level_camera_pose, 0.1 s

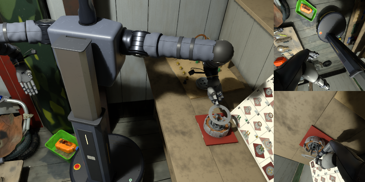R 394 874 824, 11 12 -99, 15 98 14, 0, tips 15 38 125, 17 49 125, 7 45 62, -10 43 56, -22 42 51. L -581 886 992, 59 9 -80, 10 -99 -4, 96, tips 15 12 123, 21 -106 124, 4 -106 125, -13 -107 122, -28 -104 102. Base. Camera 1798, 0 69 73, 100 1 0
R598718456511512401515598514000t500500500i500500500m500500500r500500500l500500500 L355721498559509420510401496096t500500500i500500500m500500500r500500500l500500500 B500500500

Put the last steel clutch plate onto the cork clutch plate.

R598720455511510401515598512000t503515495i501491497r500499500
